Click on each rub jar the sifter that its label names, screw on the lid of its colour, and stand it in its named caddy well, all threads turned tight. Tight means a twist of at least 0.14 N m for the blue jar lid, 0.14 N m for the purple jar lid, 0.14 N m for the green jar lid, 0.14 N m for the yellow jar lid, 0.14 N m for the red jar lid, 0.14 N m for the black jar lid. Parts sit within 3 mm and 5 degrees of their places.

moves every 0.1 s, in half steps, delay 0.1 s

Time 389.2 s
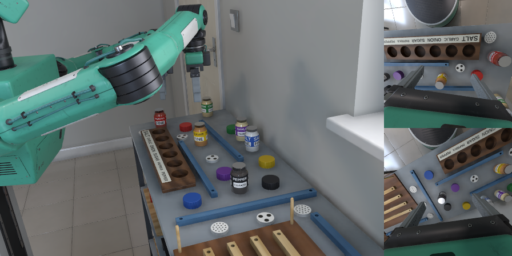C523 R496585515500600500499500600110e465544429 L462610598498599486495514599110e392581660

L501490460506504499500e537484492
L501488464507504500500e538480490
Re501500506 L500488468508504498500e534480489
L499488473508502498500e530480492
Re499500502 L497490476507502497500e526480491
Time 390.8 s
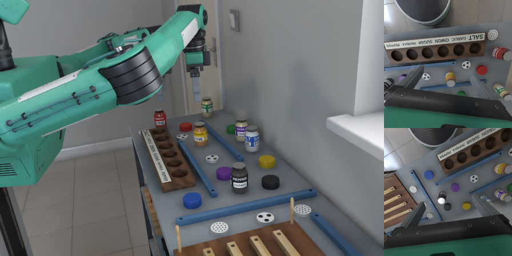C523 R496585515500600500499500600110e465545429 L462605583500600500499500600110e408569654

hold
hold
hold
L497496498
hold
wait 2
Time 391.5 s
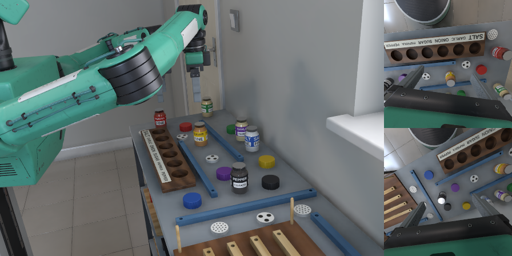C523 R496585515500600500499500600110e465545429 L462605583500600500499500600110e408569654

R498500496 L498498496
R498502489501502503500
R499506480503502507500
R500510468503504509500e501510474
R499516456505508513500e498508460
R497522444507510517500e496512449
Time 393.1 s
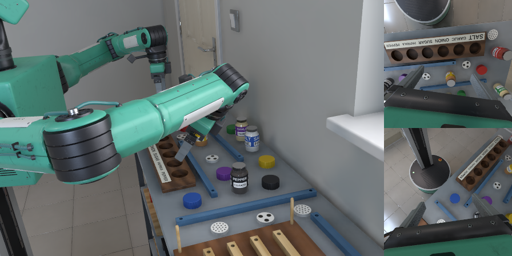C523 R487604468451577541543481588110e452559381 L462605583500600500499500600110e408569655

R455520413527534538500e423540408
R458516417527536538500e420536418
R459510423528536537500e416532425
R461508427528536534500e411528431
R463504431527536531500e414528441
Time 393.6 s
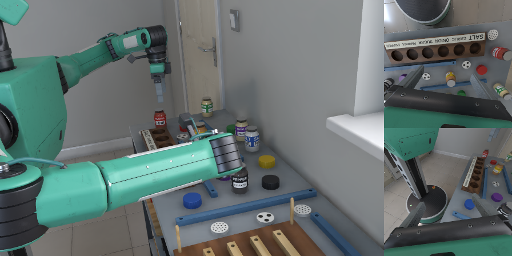C523 R476609446449545573575481564110e430568357 L462605583500600500499500600110e408569654

R466504437526536530500e416528449
R469502442524534529500e419520459
R473502447522530525500e428518467
R477498452520528521500e431516474
R481498458517526517500e441512476
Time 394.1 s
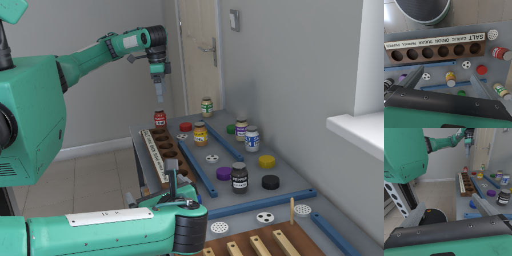C523 R468610431467515593594491534110e407574344 L462605583500600500499500600110e408569654

R483500464516522516500e448506481
R486500471513516514500
R490498479509512508500
R494498488504508505500
R496498495502504501500
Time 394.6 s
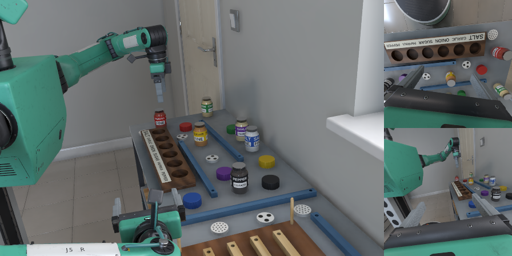C523 R465610423483501598598500517110e394576340 L462605583500600500499500600110e408569654

hold
hold
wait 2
R496498502
R496496502
hold
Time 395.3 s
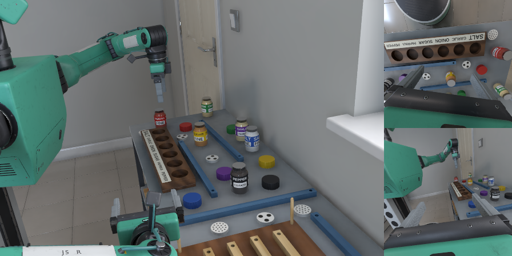C523 R464610422483500599599500517110e392576339 L462605583500600500499500600110e408569654

hold
R497498501500500500474 L498498499
L502498489500496500500
L505498475500492500500
L515500447500482500500
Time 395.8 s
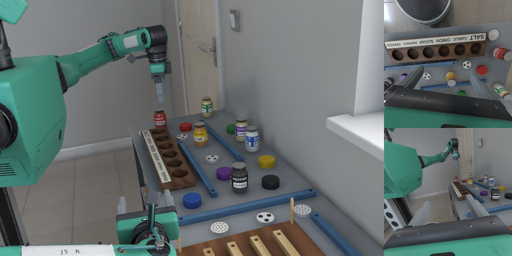C523 R464609422483500599599500517084e392576339 L463605581500600500497500600110e409568654

L523500421500474500500
L532498398500468500500
L533498385498462499500e606476425
L535500379498460499500
L536498377498460499460
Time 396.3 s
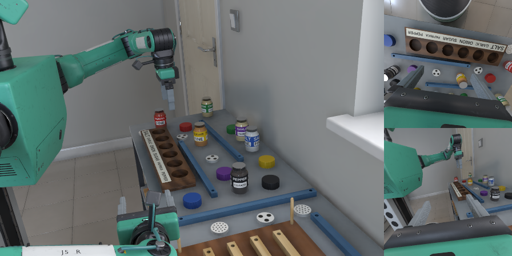C523 R464610422483500599599500517084e392576339 L471605557500600500470500596110e430565641

L536498377498460499460
L536500377498460499460
L535500379498458499500e574482393
L535500379498458499500e566480387
L537498380499460497500
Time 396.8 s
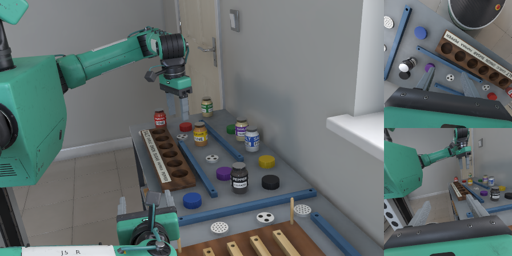C523 R464609422483500599599500517084e392576339 L481605525499600500438499578062e454560615

L538500378499460497500
L538506378498460499500
L537518380498460499500e534504380
R498498503 L539544381498460499500e527514380
L539568381498458496500e521528378
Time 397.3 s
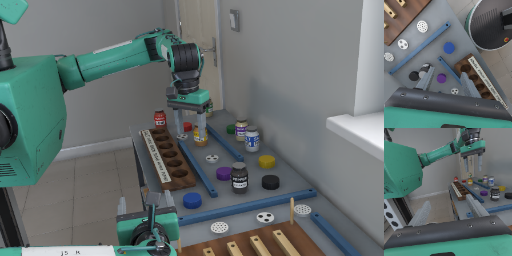C523 R464610422483500599599500517084e392576339 L491608492499600501414499551062e466558583

L539588381498458496500e515546372
L537596382498460499500e505556372
L534600395498466499500
L527598414498472496500
L520596443498480496500
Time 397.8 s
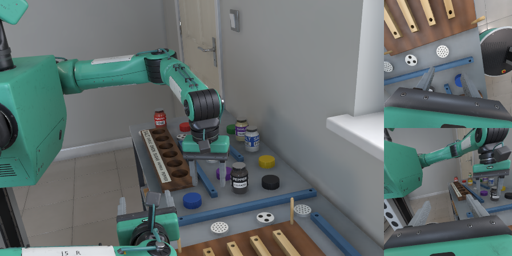C523 R464610422483500599599500517084e392576339 L501632462499600501402499518062e469569550

L513590467498488499500
L507570490498494499500e493540475
L503546499e496522488
L501520503
L498506503
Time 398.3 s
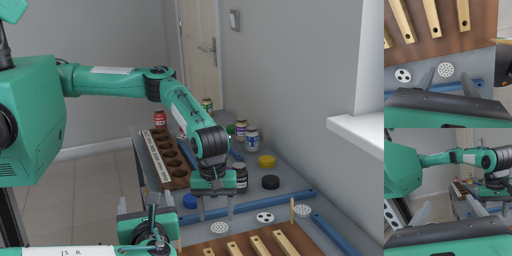C523 R464610422483500599599500517084e392576339 L504651455500600500400500510062e467581539

hold
hold
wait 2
L498498503
L499498504
L499498504
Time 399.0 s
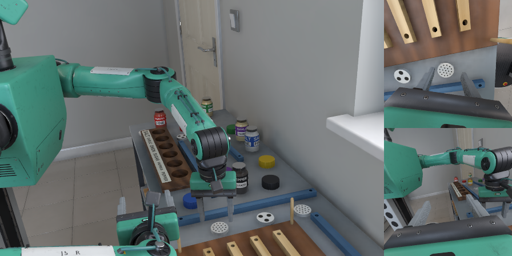C523 R464610422483500599599500517084e392576339 L504651455500600500400500510062e467581539

hold
hold
L503512509
L507528515
L505538513
L502534508
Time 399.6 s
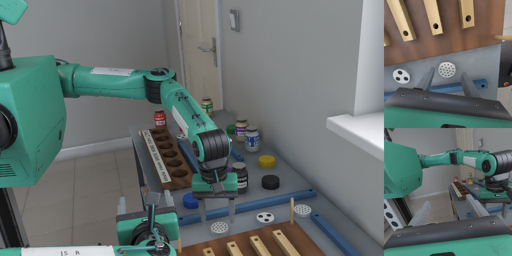C523 R464610422483500599599500517084e392576339 L505654457500600500400500510062e467583540

L498524503
L497514501
hold
L499500502
L499498502500500500460
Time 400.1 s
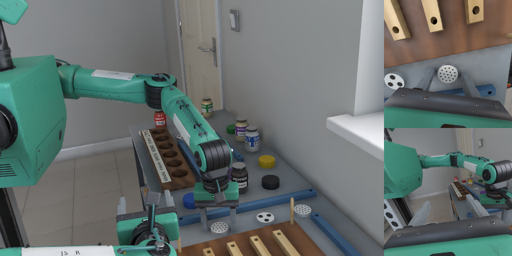C523 R464610422483500599599500517084e392576339 L505660457500600500400500510062e467587540

L499498502500500500460
L499498502500500500460
L499498502500500500490
L496498502500500500490
L496500502500500500490
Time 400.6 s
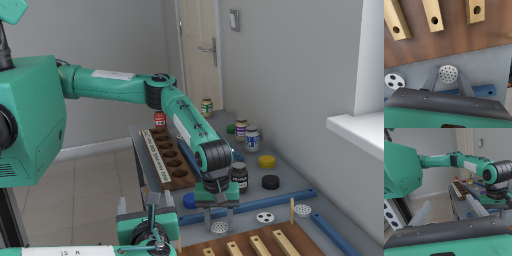C523 R464610422483500599599500517084e392576339 L505660458500600500400500510045e467587539

hold
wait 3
L499484502
L499464502
L499434504e504462505
L501412513500502500500e506448512
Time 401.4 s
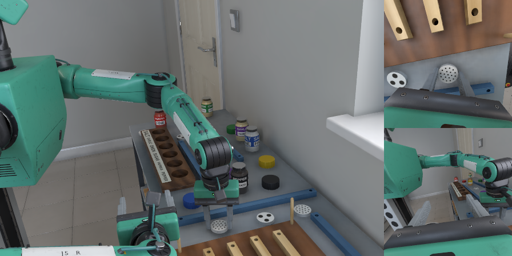C523 R464610422483500599599500517084e392576339 L505657457500600500400500510045e467585540

L507398532500504500500
L516400557500506500500
L527414587500510500500
L534434609500514500500e506462589
L540460622502516501500
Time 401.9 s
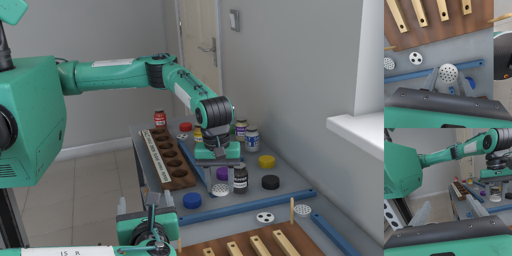C523 R464610422483500599599500517084e392577339 L509633468500600500401500515045e469572552

L541482628502518501500
L541498628502518501500
L540500629500516500500e490500588
Re506498502 L540498629500516500500
L541496630500516500500
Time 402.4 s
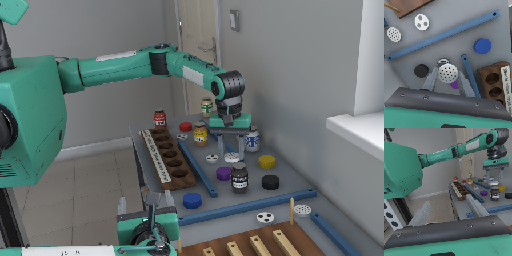C523 R464610422484500599599500516084e392577339 L519629501500600500405500530045e468569578

L542498629500516500500
L542502629502516501500
L542498629502518501500
L540496629500518500500
L540496629500516500500e480500547
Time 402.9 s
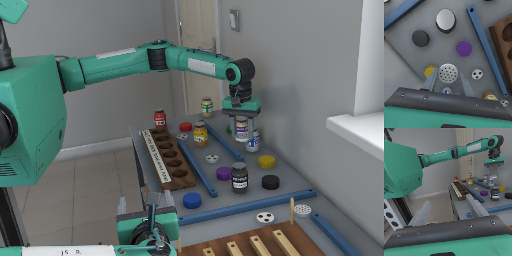C523 R464610422483500599599500517084e392576339 L531629535499600500410500544045e463570598

L539498627501516498500e484500537
L538498614501514498500e486500527
L531500596500512500500
L520498570502510501500
L511498544
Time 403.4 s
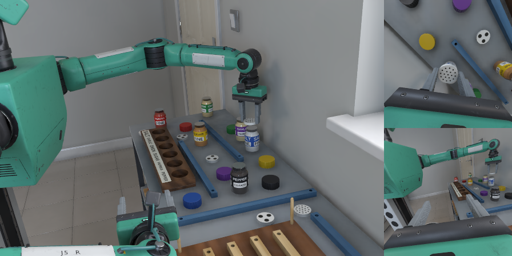C523 R464610422483500599599500517084e392577339 L541628565500600499417500556045e459570608

L505498521501502498500
L500498507
hold
hold
hold
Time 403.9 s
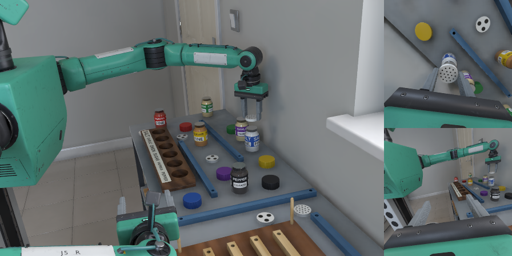C523 R464610422483500599599500517084e392577339 L542628571500600500419500558045e458571609

hold
hold
L498498499
hold
L497498501
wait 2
L495514507
L493528510
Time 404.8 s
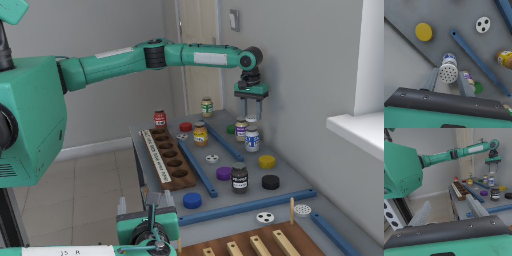C523 R464610422483500599599500517084e392577339 L542628571500600500419500558045e458571609

L494538508
L497534505
L498526503
L499514502
L497514501
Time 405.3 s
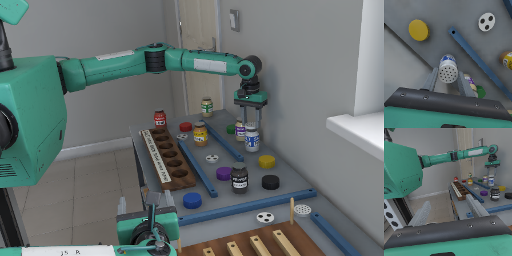C523 R464610422483500599599500517084e392577339 L542637572500600500419500558045e458575610

L497516501
hold
L497514501
hold
hold
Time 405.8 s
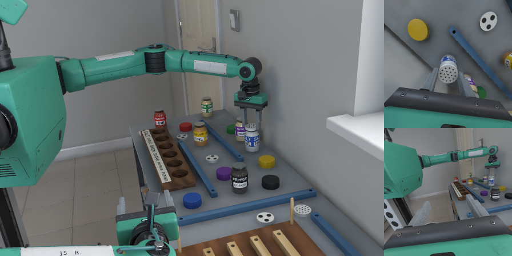C523 R464610422483500599599500517084e392577339 L542638572500600501419500558045e458576610

L496496502
L496478502e501486498
L496466502
L497460501
L497464501
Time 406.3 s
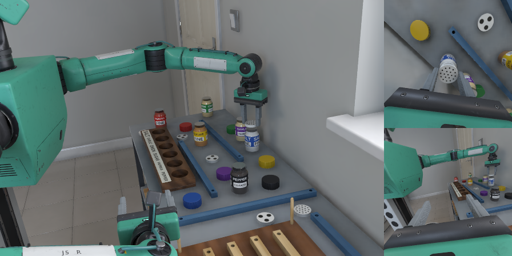C523 R464610422483500599599500517084e392577339 L542634572500600500419500558045e458573610

L497470501
L496482502
L498490503
hold
L499498502
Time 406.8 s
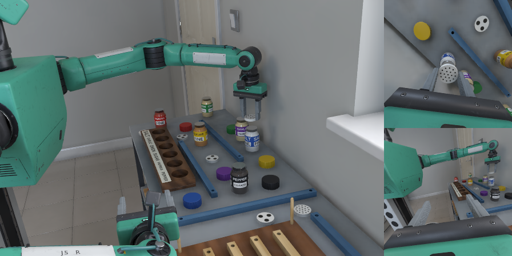C523 R464610422483500599599500517084e392576339 L542628572500600500419500558045e457571610

L499502502
L499514502
L499528504
L499536504
L498536503
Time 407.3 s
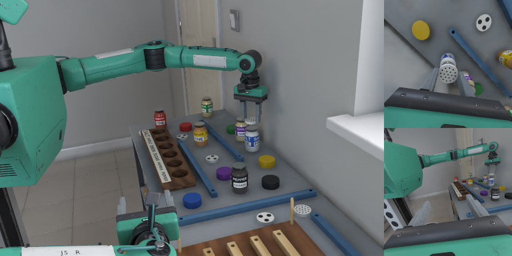C523 R464610422483500599599500517084e392576339 L542632572500600500419500558045e458572610

L497526501
L497516501
L497514501
L499516502
L499516502
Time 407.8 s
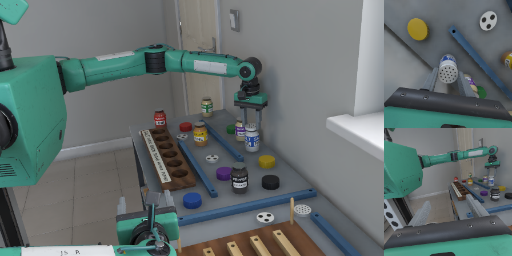C523 R464609422483500599599500517084e392576339 L542638572500600501419500558045e458576610

hold
L499512502497502501500
hold
hold
L499494502e500492500
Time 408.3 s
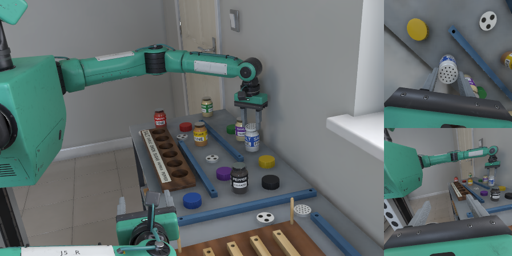C523 R464610422483500599599500517084e392576339 L542638572500600500419500558045e458576610

L499478502e501486498
L498464503e501482498
L495462504
L495462504
L498468503
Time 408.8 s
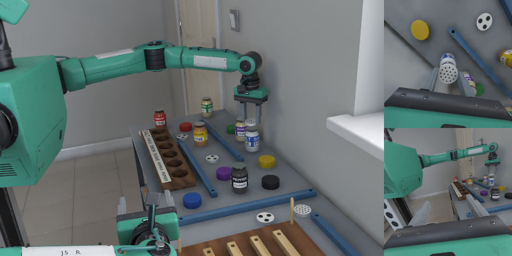C523 R464610422483500599599500517084e392576339 L542632573500600500419500559045e458573610

L498480503
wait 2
L499498502
L499500502
L501516503
L501532506
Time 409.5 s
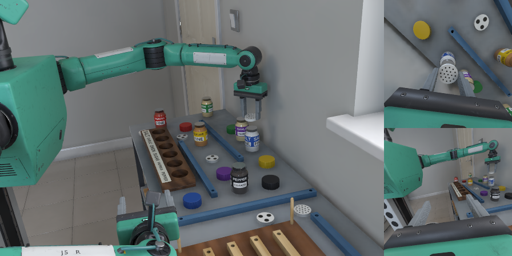C523 R464610422483500599599500517084e392576339 L542629573500600500419500559045e457571610

L501540506
L499538502
L497528501
L497518501
L498518503
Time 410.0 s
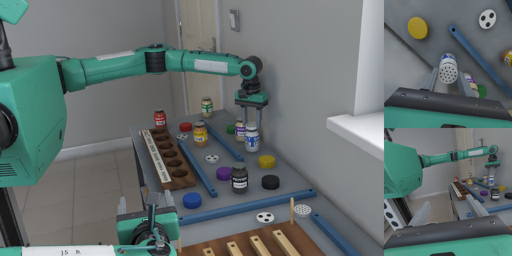C523 R464610422483500599599500517084e392576339 L542637573500600500419500559045e458576610

L499524502
hold
hold
L497496501e501492498
L497480501
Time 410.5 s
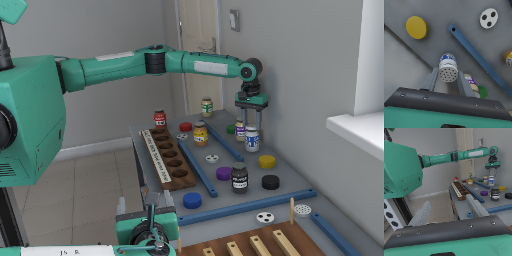C523 R464610422483500599599500517084e392576339 L542639574500600500419500559045e458577609

L497466501500508500500
L494458501500518500500
L496458499500524500500
L497462501500522500500
L497478501500514500500
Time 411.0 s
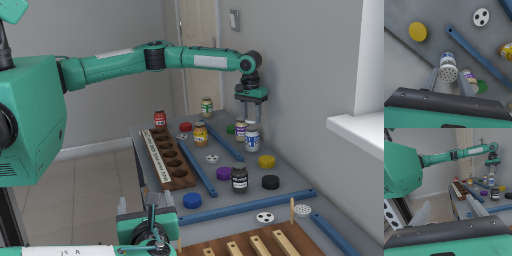C523 R464610422483500599599500517084e392576339 L542631573500600500426500567045e458572610

hold
L497498501
hold
L499498502501500498500
L501502506510500490500
L504506508518500481500
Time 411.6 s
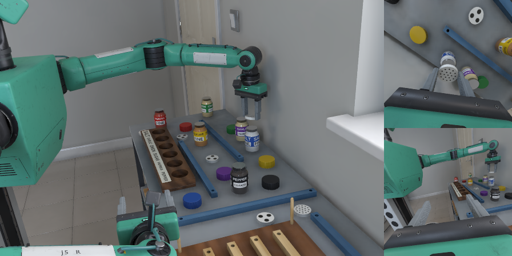C523 R464610422483500599599500517084e392576339 L542629573501600501430500572045e457571610

L504510508519500479500
L503512507514500483500
L502510504
L501508503
L499504504500500500500
